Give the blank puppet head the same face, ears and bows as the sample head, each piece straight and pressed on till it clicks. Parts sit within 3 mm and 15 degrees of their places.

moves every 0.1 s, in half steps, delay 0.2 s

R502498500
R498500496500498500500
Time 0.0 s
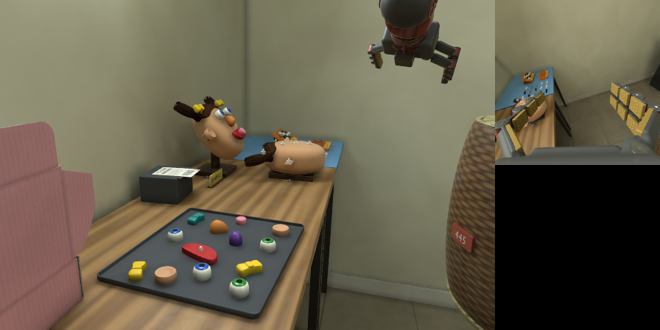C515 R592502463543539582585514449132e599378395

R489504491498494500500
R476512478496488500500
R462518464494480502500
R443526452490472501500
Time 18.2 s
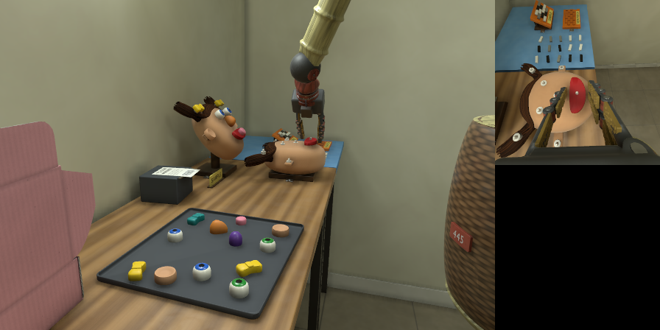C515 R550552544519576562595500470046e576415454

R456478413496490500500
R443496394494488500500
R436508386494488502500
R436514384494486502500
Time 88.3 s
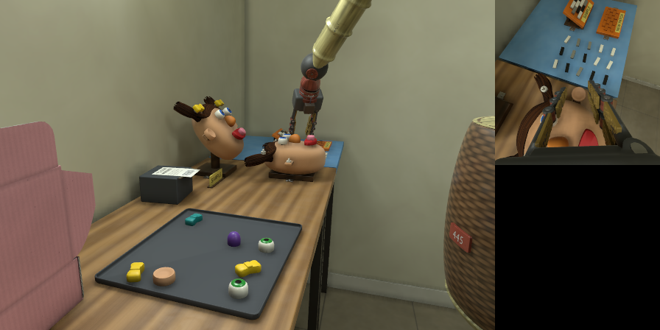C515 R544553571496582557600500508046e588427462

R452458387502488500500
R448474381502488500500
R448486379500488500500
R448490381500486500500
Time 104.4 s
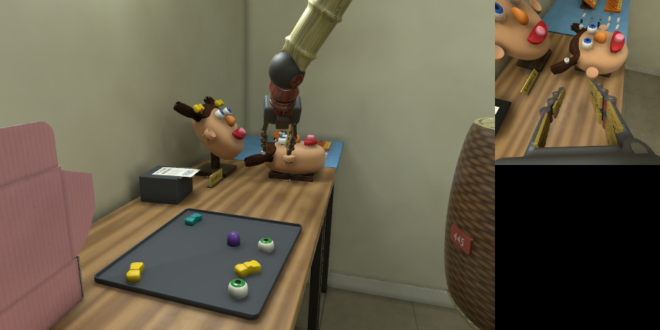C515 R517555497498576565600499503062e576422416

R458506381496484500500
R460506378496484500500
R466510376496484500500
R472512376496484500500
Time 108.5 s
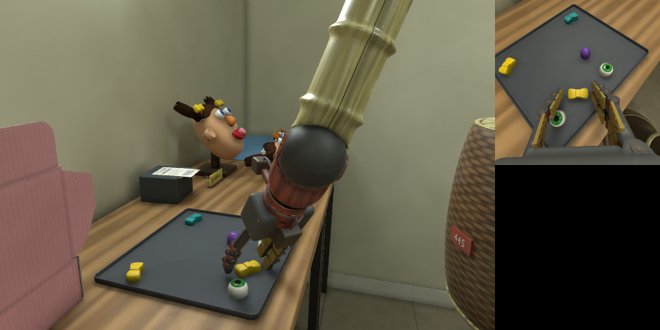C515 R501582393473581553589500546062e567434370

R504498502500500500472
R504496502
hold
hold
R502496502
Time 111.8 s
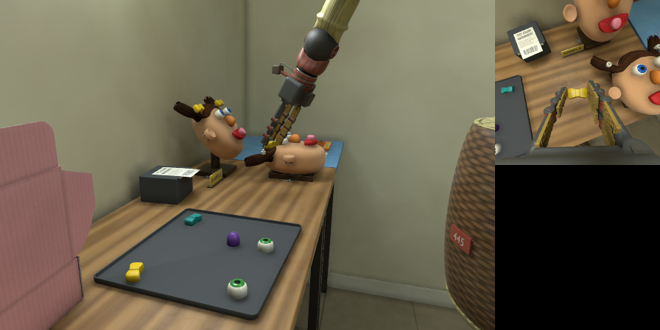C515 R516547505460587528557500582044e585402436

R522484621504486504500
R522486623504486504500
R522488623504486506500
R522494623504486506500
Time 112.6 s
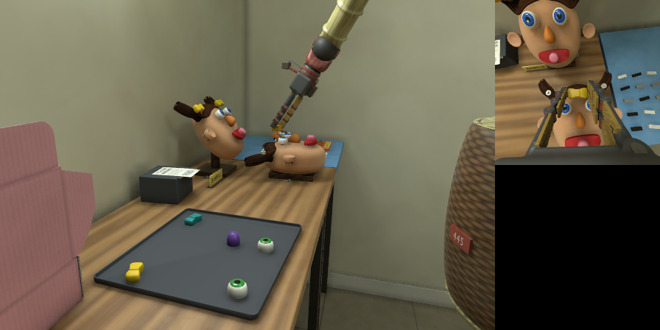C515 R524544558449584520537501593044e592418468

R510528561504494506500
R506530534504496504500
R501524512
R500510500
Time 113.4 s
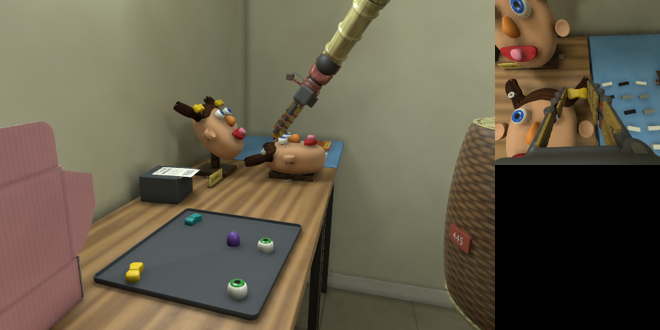C515 R526553577444581518530500595044e596438482

R500496494
hold
R502496494
hold
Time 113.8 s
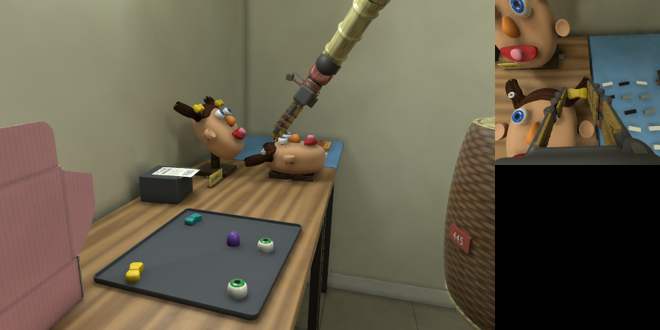C515 R526553577444581518530500595044e596438482

hold
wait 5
R504494496
hold
R502494498
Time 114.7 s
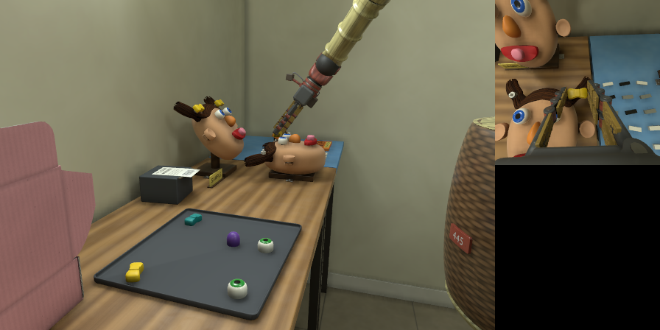C515 R526554576444581518530500595044e596438482

hold
hold
R498498498
R492502501
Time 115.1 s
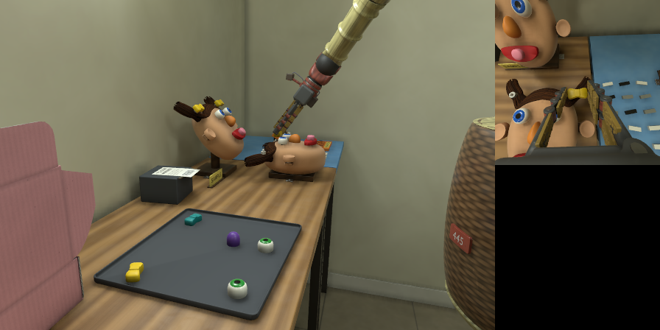C515 R526553577444581518530500595044e596438482

R492506503
R494506500500502502500
R500504500
R502504498
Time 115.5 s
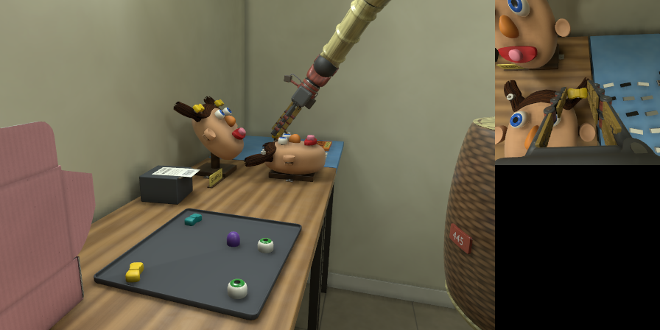C515 R524555577444581518530500595044e595440482

R504504496
R502506496
R502506498
R502504498
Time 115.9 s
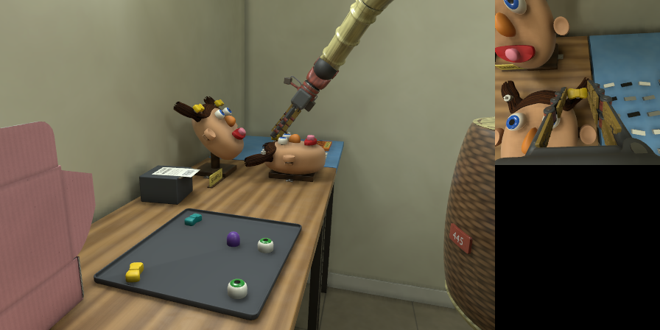C515 R524557577444581518531500595044e595441483

R502502498
hold
hold
R502506496
R504514496
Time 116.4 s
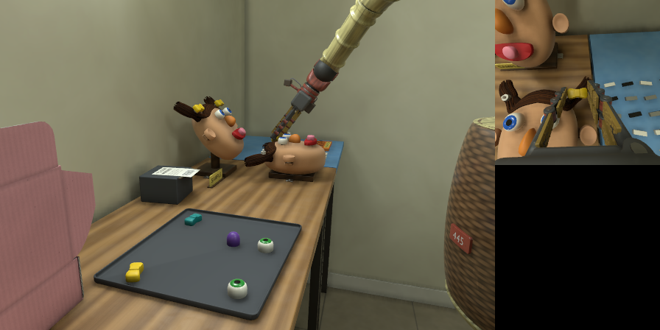C515 R524558577444581518531500595044e595443483

R504524496
R504532496
R506540496
R506544496
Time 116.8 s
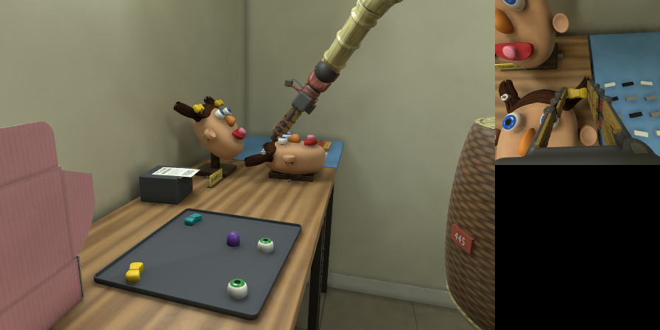C515 R524559577443580518531500595044e595444483

R506546496
R504544496
R502530496
R502514496
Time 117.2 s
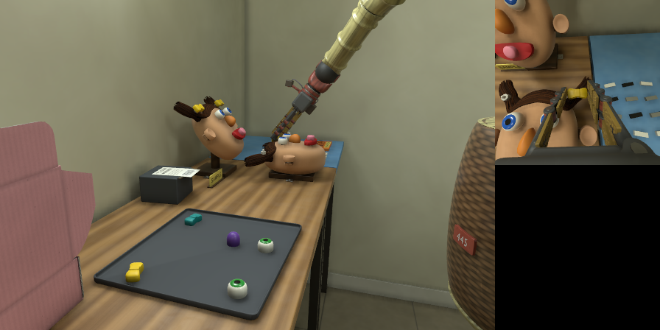C515 R524559577442579519531500595044e595446484

R500502496
R500492496
R502488498
R502488498
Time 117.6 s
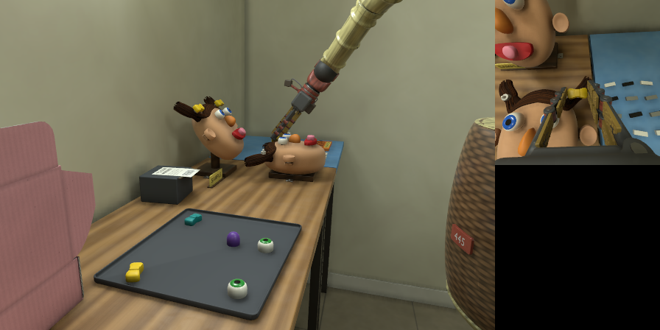C515 R524559577444581518531500595044e595444483

hold
hold
R502492498500500500510
hold
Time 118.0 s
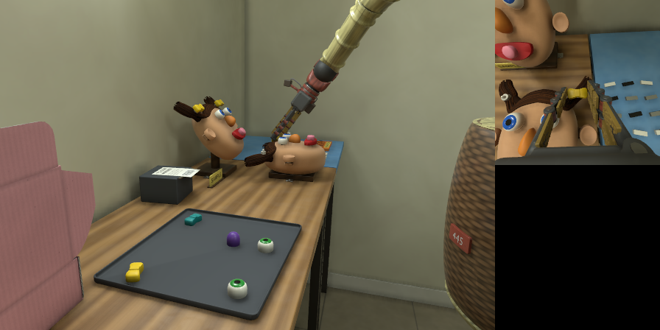C515 R524559577444581518531500595044e595443483

R502494498
hold
hold
hold
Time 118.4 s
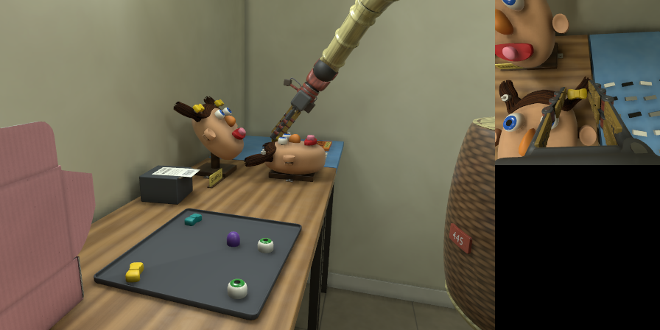C515 R524558578444581518531500595055e595443483

hold
R502496496
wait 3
R502482498
R502464494502498500500
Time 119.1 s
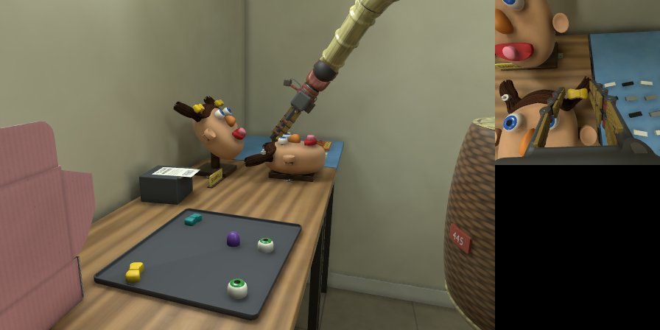C515 R524558577444581518531500595054e594443483

R500448472502492500500
R498448442500486498486
R494456410498476498500
R488470387498468498500
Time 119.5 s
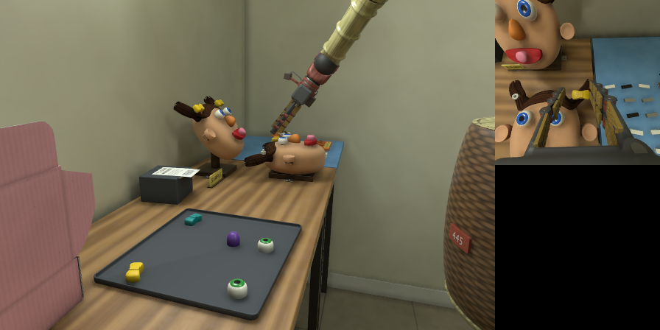C515 R524551574443581516527500596054e595437481

R484482375498466498500
R481488371498464498500
R479494371498462496500
R477496371498462496500
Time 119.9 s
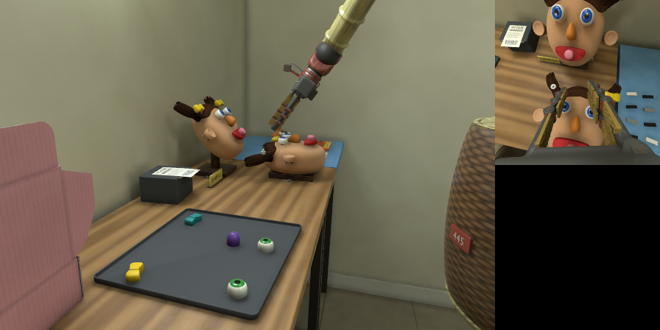C515 R521546550443582504506499600041e594424473

R473500371498462498500
R471502372498462498500
R469502372498462498500
R466502374500462498500
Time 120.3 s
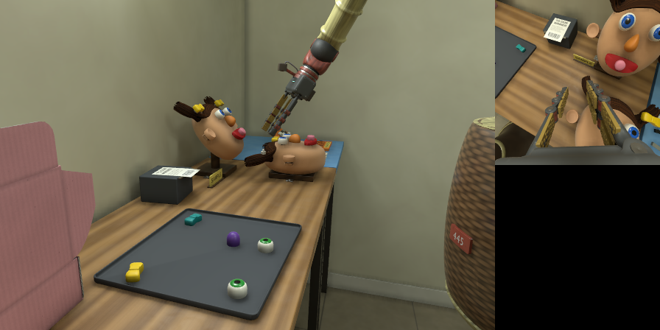C515 R515546520446583487476499597040e589415463

R464506374500462498500
R462506376500462498500
R460508378500464498500
R458508381500464498500
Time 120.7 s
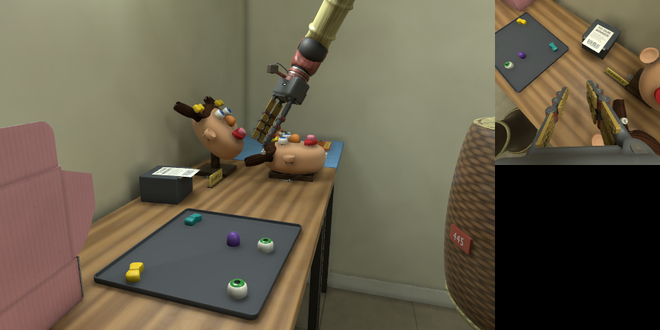C515 R508547497452584475453499588040e584412456

R456508381500464498500
R452508383500464498500
R450512385500464498500
R448512387500464498500
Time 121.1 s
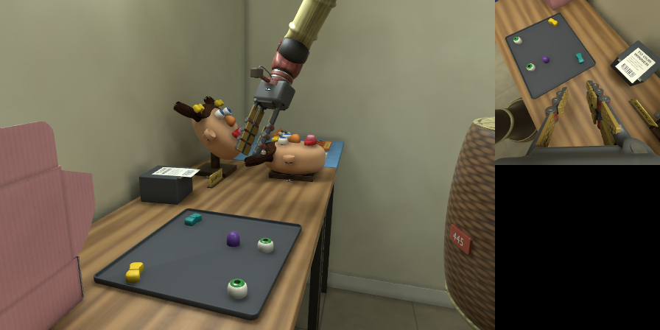C515 R499550471462585464431500573040e575411447

R446514387502464500500
R443512390502464500500
R441514392502464500500
R441516394502466500500
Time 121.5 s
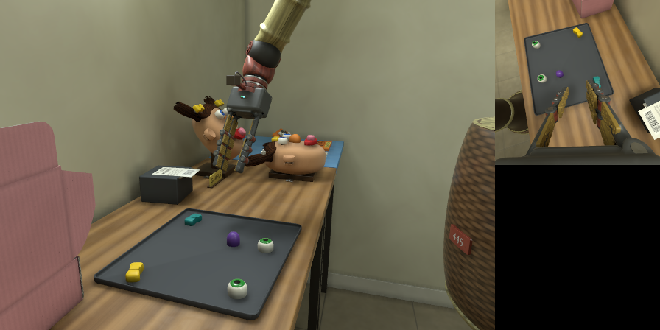C515 R487553447474586457414500552040e563413438

R439520394500466500500
R435520396500466500500
R433522398502468502500
R431526400502468502500
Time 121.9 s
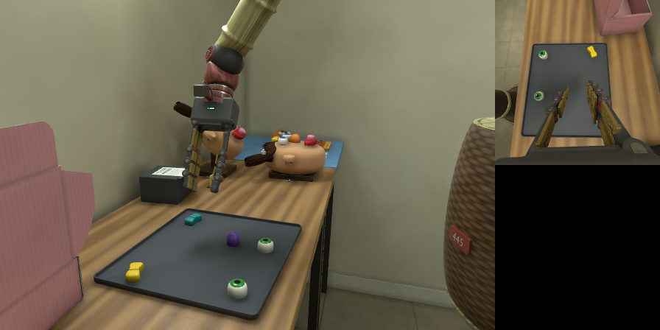C515 R474558424487587453404501527040e550419427

R434528406502470502500
R436532414502472502500
R447532429500478502500
R461530448500484502500
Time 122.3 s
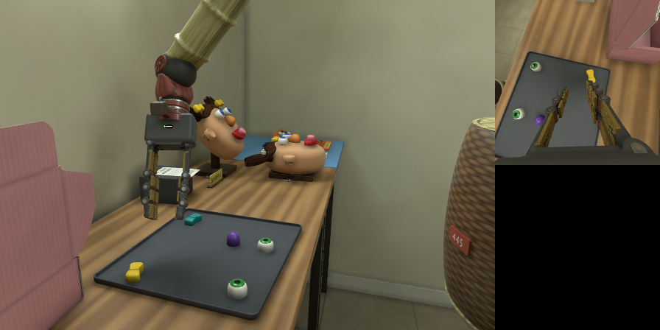C515 R459564403499588453400501504040e537431415

R476524470500492502500
R487518485500496502500
R496510494
hold
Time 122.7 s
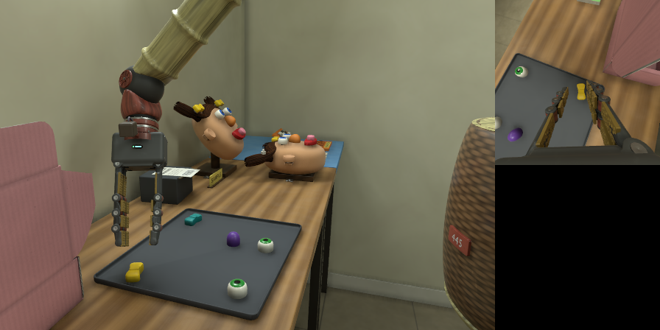C515 R451572392504588453400501492040e529443408

hold
hold
hold
hold
R502498502
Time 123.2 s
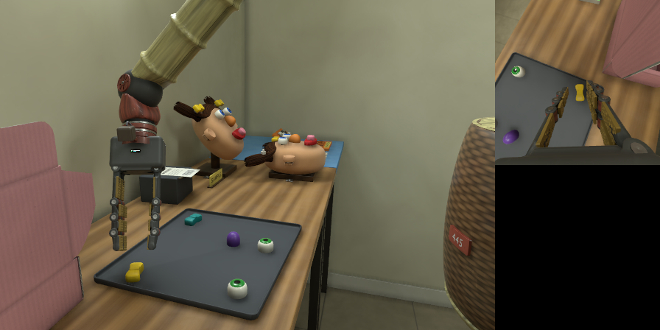C515 R450572392504588453400500492040e528444408

R502498504
hold
hold
hold
hold
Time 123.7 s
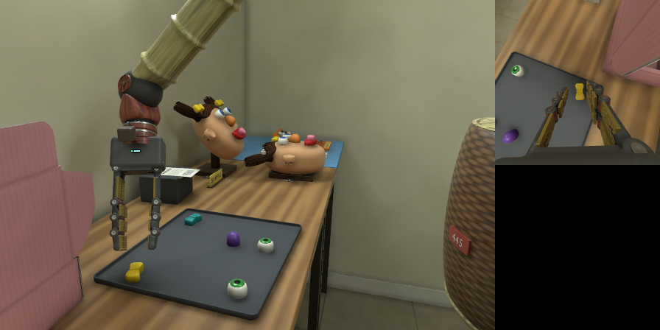C515 R450573393504588453400500492040e528444408

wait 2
R502500496
R499504492
R497510490
R497514492
R500522494
R502524498
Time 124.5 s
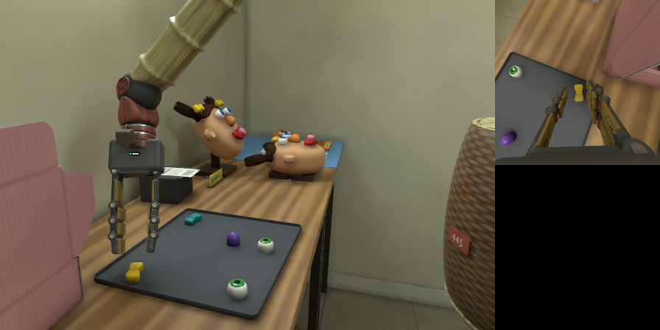C515 R450574391504588453400500492040e528446408

R502524500
R502520500
R502514500
R504508500
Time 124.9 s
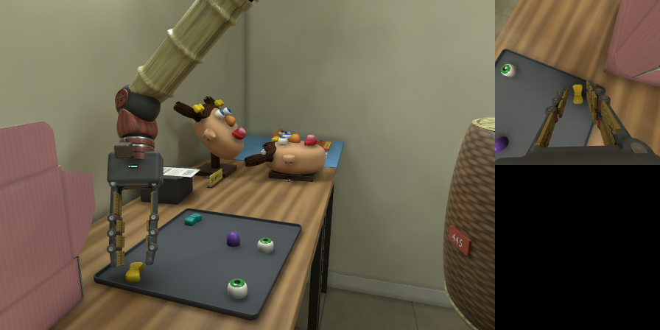C515 R449581391504588453400500492040e526451408

hold
hold
hold
hold
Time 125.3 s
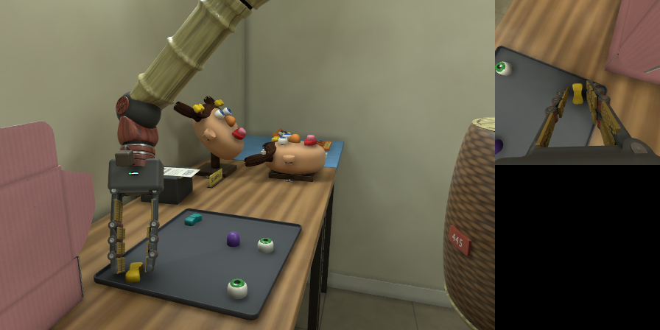C515 R449582391504588453400500492040e526452408

R504500498
hold
hold
R504498498500500500472
R504496498
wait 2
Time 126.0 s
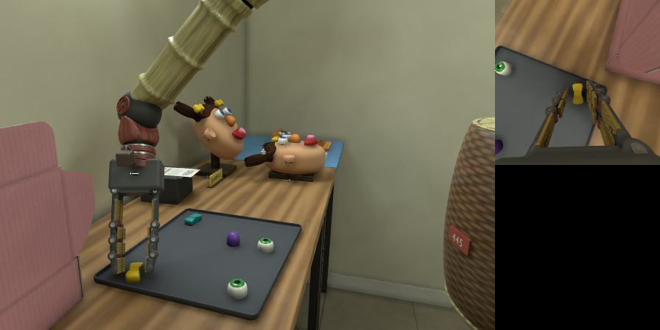C515 R449582391503588453400500492040e526452408

hold
hold
hold
hold
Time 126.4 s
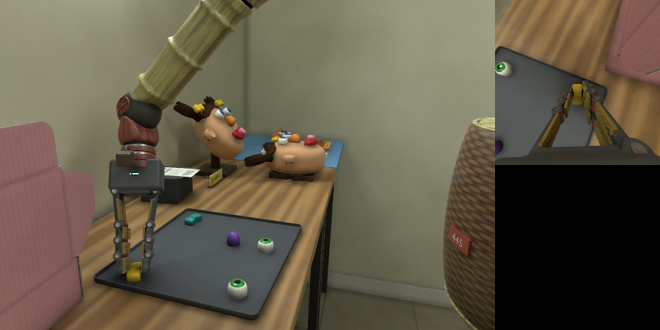C515 R449582390503588453400500492023e526452407

hold
R502494500
hold
hold
